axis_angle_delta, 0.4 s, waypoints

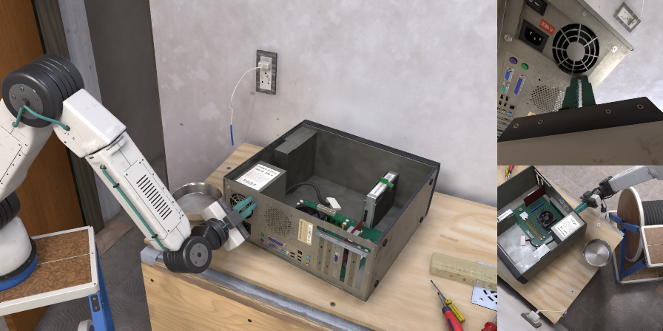R 69 -646 1016, 58 -82 0, 60 42 68, 7. Camera -808 -350 1725, 80 -27 -54, -31 -95 0

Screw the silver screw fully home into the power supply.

position: 0.1 0.1 0.0; rotation: -0.30 -0.95 0.01 0.5; gripper: 2.2
